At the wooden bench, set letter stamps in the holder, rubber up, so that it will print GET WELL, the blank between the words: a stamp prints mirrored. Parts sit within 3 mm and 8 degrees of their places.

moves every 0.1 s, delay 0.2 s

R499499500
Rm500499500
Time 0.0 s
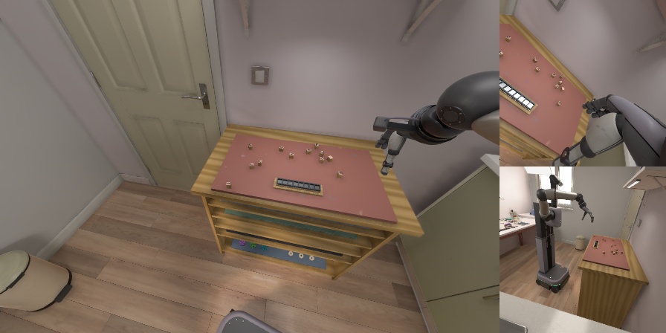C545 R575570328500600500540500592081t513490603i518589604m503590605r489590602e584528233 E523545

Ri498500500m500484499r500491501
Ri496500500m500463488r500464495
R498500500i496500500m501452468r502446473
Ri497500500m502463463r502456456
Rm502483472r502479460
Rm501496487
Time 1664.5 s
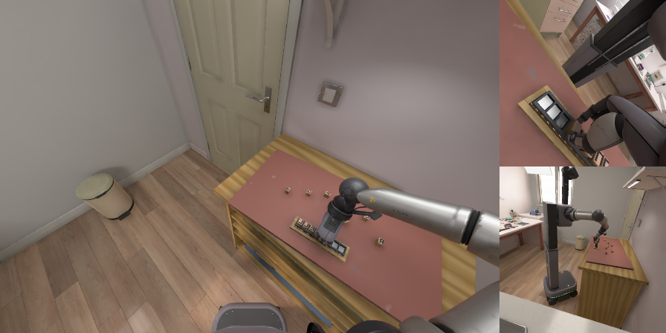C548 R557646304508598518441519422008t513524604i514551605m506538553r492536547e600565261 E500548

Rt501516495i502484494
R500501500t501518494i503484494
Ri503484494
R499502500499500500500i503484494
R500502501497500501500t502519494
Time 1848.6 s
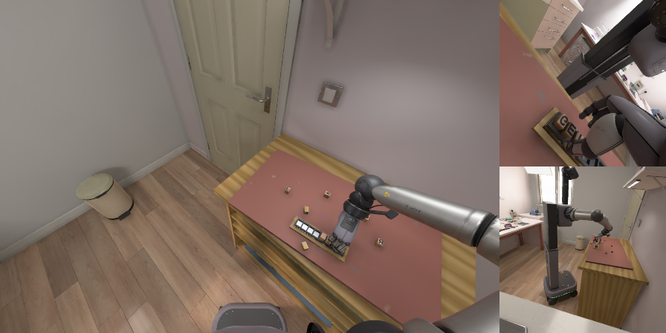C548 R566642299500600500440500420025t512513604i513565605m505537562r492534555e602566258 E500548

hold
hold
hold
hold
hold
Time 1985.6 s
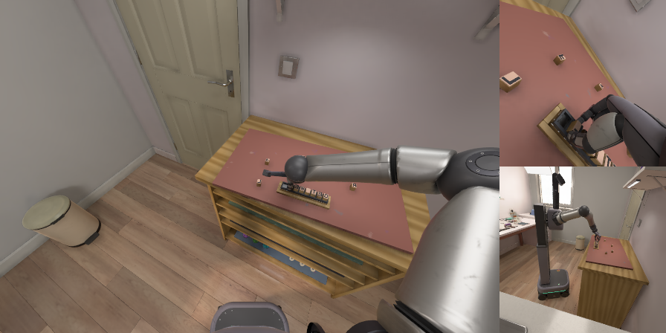C548 R535633347500600494539506592007t513525604i513552605m505538553r492536547e576548287 E500548

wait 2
Rt502513496i502488496
Rt502512497i502489497
Rt501511497i501490497
Rt501510497i501491497
hold
Rt501505499i501495499
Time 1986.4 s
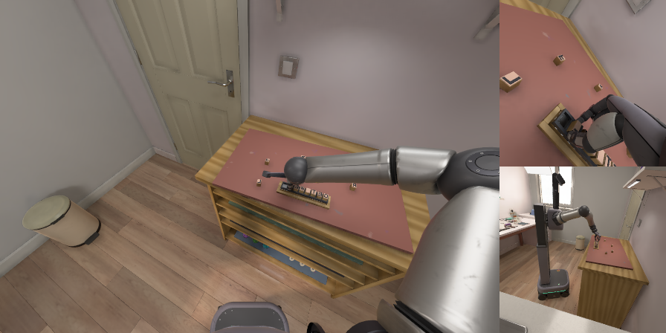C548 R535633347500600495539504592008t513525604i513552605m505538553r492536547e576548287 E500548

R500501500t500501500i500499500
R500500499t500499500i500502500
Rt500498500i500503500
R499499499t500497500i500504500
Rt500497500i500504500
Rm500500502r500499502
Rm500500505r500499504
Rr500499504
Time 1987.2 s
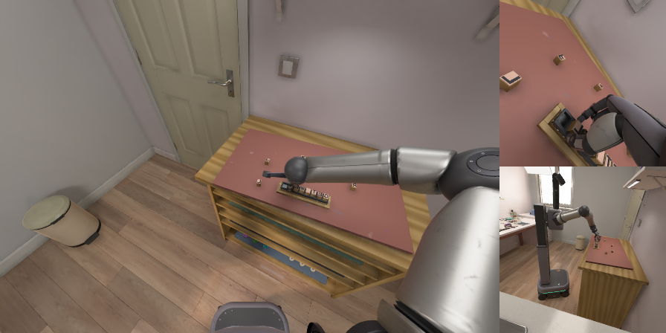C548 R535633347500600495540505592014t513521605i513557605m505538553r492536547e576548287 E500548

Rm500500505r500499505
Rr500499505
hold
Rm500500502
hold
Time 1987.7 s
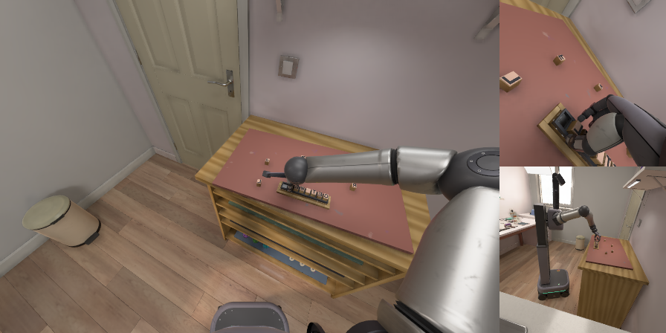C548 R535632347500600495540505592015t513520605i513558605m505537559r492534554e576548287 E500548

Rm500500502
Rt500498500i500503500
Rt500489500i500511500
Rt500484500i500516500m500500501
Rm500499501
hold
R499496500
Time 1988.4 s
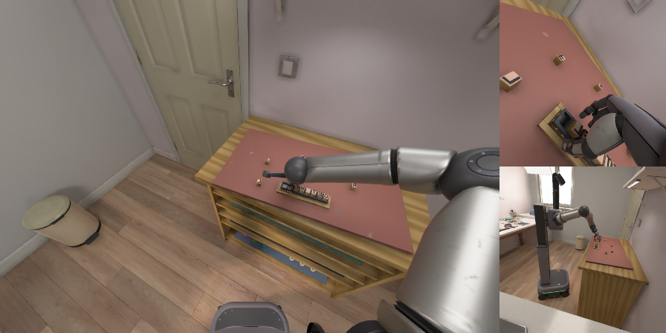C548 R535632347500600495540505592032t512509605i513570605m505537562r492534555e576548287 E500548

R499493500t500499500
R497487500
R494484500
R484482503501497500500
R472483506501495500500
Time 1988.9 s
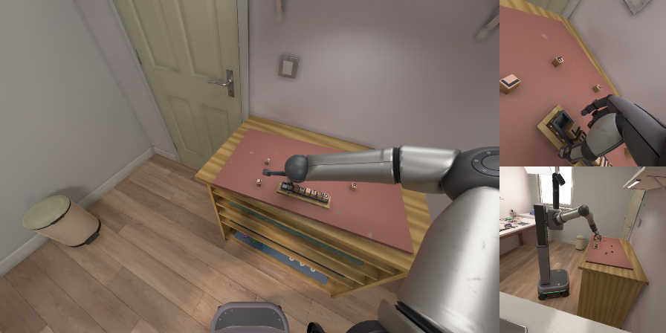C548 R535630347500600495540505592039t512504605i513575605m505536562r492534555e576547286 E500548

R460489509502492500500
R452497511503491500500
R449503511503490500500
R450507511503490501500e469508521
R457508509502491501500e474510518
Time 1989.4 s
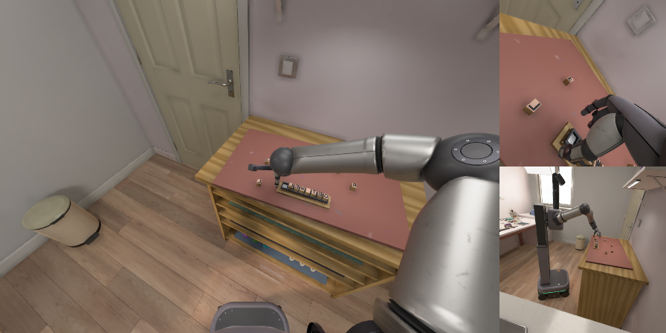C548 R521626351501600497531502595039t512504605i513575605m505536562r492534555e569544289 E500548

R466507507502493501500
R478504504
hold
hold
hold
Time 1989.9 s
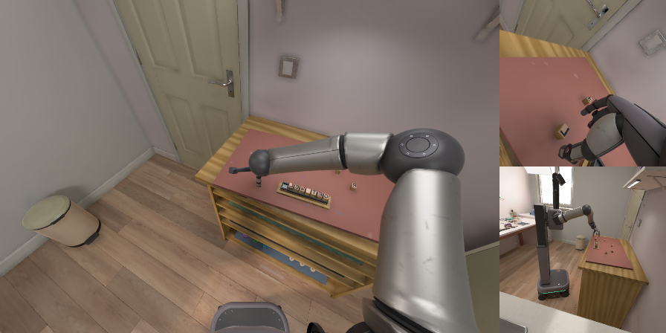C548 R506629354500600500521500598039t512504605i513575605m505536562r492534555e559547296 E500548

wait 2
R500506499t500502500i500497500
R500512499500501500500t500510500i500489500
R500516499t500511500i500487500
R500516500500501500500t500510500i500488500
R499514499500501500500t500509500i500488500
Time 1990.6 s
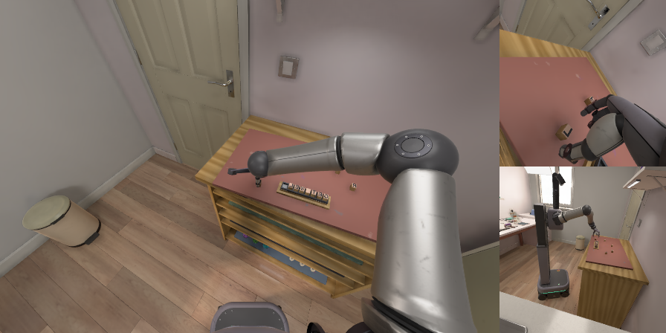C548 R506631354500600500521500598035t512506605i513571605m505536562r492534555e558549297 E500548

R499511499t500508500i500495500
Rt500509500i500495500
Rt500502499i500496499
Rt501505498i501491498m500500498r500500498
Rt500501500i500499500m500501500r500500501
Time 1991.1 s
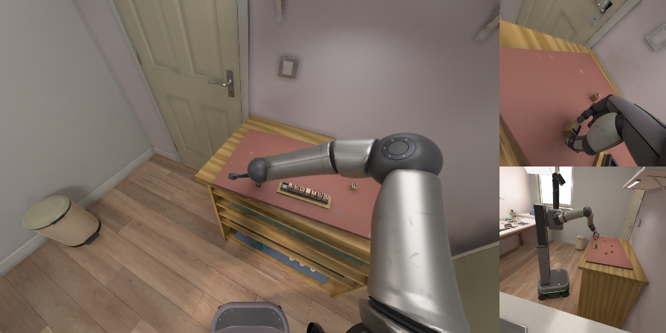C548 R506636354500600500522500597013t513520605i513557605m505536562r492534555e556551299 E500548

Rt500505499i500497499m500500499r500500499
Rt500507499i500496499m500500498r500500498
Ri501494499
Rm500500497r500500498
R499496500m500500497r500500498
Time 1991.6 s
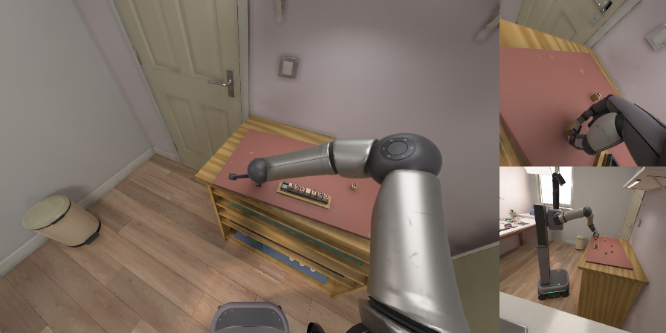C548 R506636354500600500522500597009t513523604i513553605m506536561r492534554e556551299 E500548

R499489500t501507499i501494498r500500498
R502480499m500500497r500500498
R508472497498502499500t500505499i500495499r500501498
R518469496495503497500i500496499
R530472495492506495500t500504499i500496499
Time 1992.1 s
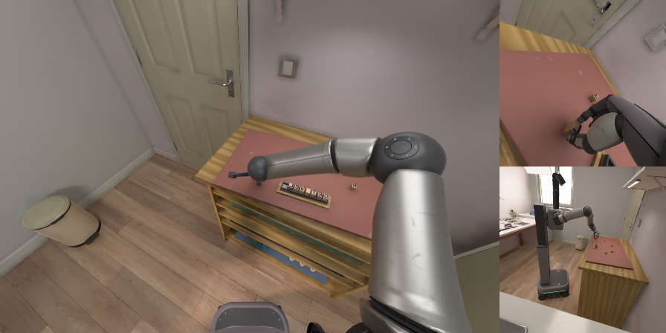C548 R506634354500600500523500597008t513524604i513552605m506537557r492534551e557550298 E500548

R539481493489508494500t500503499i500497499m500500501r500500501
R545492492488509493500t500502500m500500502
R543500493488508494500i500498500m500500503r500500502
R537503494490507495500t501502500r500500502
R526503495492505496500
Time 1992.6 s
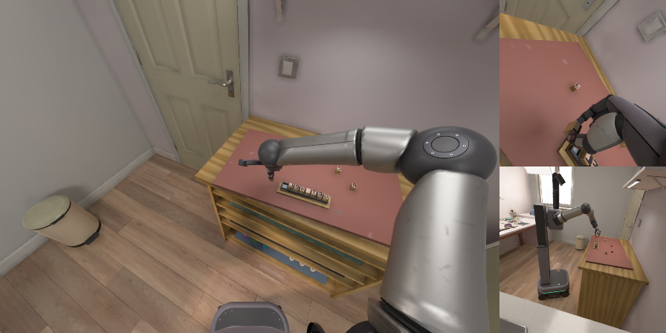C548 R519624352506599488531509595009t512524604i513553605m506537556r492535550e563544293 E500548

Rm500500501
Ri500498499m500500501r500500501
hold
Rt499501499i500499499m500500502r500500501
hold
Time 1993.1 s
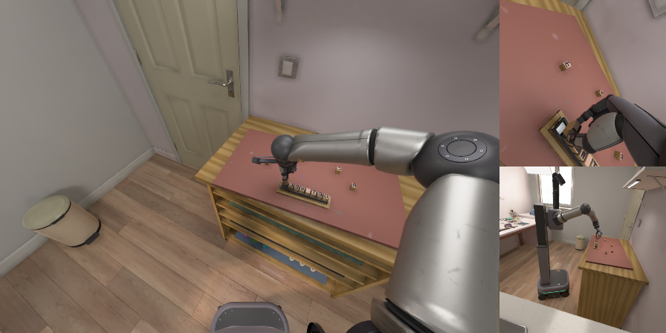C548 R530625350509597477538517591009t513523605i513553606m506536559r492535552e567545291 E500548

Rt500503499i501497499r500499501
R499503500500499500500t500507499i501492498
R499507500500498500500t501512498i502488497m500500498r500500498
R499509500t501513497i502487496m500500497
R499508500
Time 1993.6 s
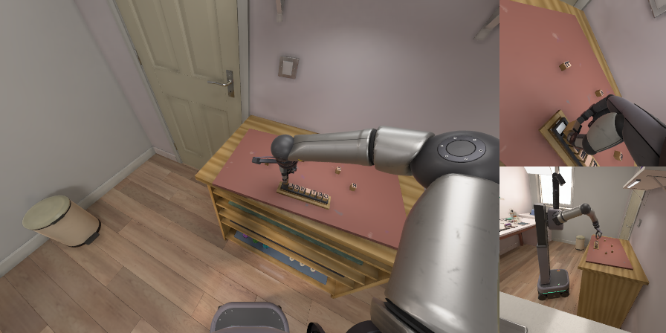C548 R530626350510597477538518591008t512524604i513553605m506536560r492534554e567545291 E500548

R499505500m500500497r500500498
Rr500500498
Rm500500497
Rr500501498
hold
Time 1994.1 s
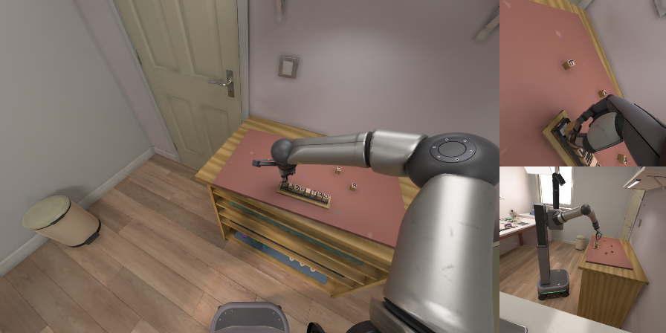C548 R530629350510597477536518591007t512524605i513552605m506536556r492534550e566546292 E500548

Rm500501498r500501498
R499500499501502500500
R499501499501505499500
R499502498500506499500
R499503499500504499500
R499503499
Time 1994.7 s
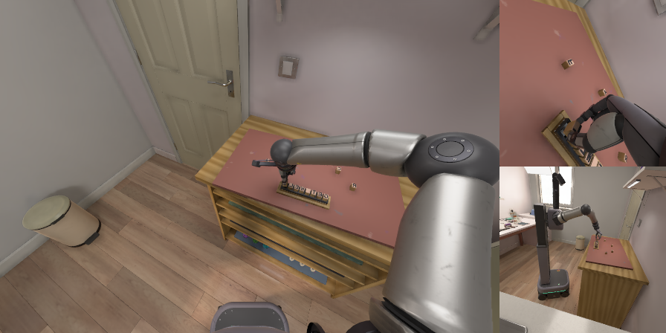C548 R530629350510597478539517590008t512524605i513552605m506537553r492535547e566546292 E500548

hold
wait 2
R499499500
R499499501
R499499501500500501500e504504500
R500500500501501503500t502512497i501489497r500501499
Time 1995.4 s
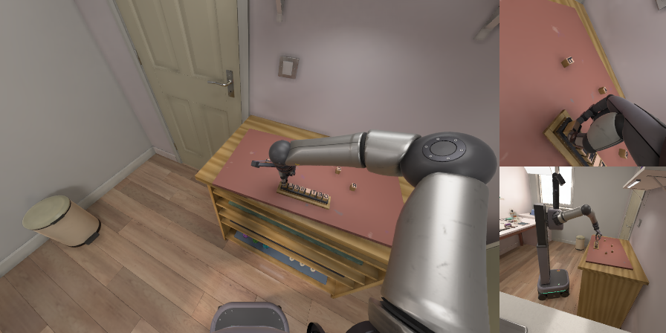C548 R530630350510597477542517589008t512524605i513552605m506537553r492535547e565547293 E500548

R501500499502501506500
R502501499502502508500
R502501498502502509500t502510497i502490497
R502501499501502509500t501508498i501492498
R502501499501501507500t501506498i501494498r500500501
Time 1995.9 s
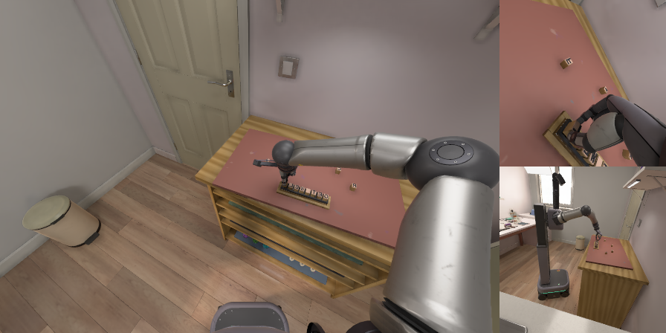C548 R530630350504598479542518589008t513525605i513552605m506537553r492536546e568548292 E500548

R502501499500501506500t500505499i500495499m500500501r500499502
R501501499499501504500i501496499m500500502
R500501499499501503500t501507498i501494498r500499502
hold
R499500499500500501500t501506498
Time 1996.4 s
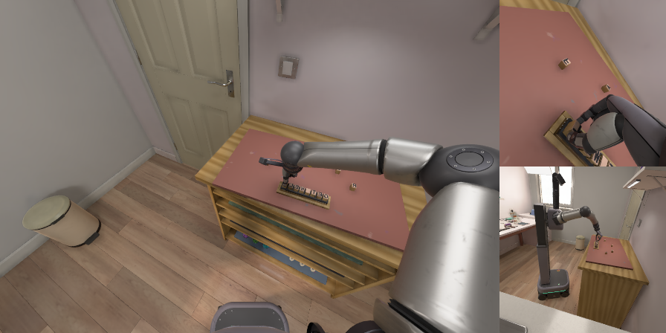C548 R531631350493598480542521588009t513524605i513553606m506537554r492536548e573550290 E500548

Rt501509498i501491497
Rt501512497i502488496m500500499r500500499
Rt501513497i502487496r500501498
hold
Rt501516495i502485494m500500499
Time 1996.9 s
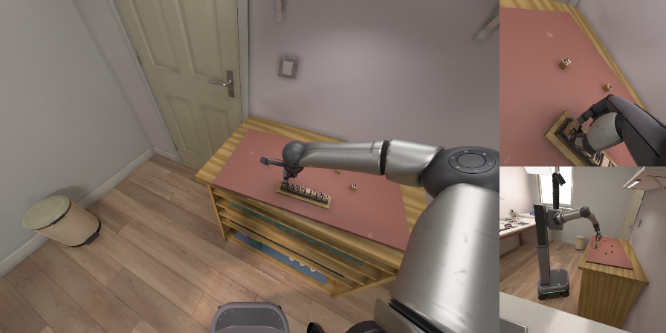C548 R531631350491597479541523588008t513524604i513552605m506537555r492535549e573550290 E500548

R499500499501498500500t501515495i502486495
Rt501513496i502488496
R499500499t501512496
R499500499501499500500
R499501499t501512497i502489497
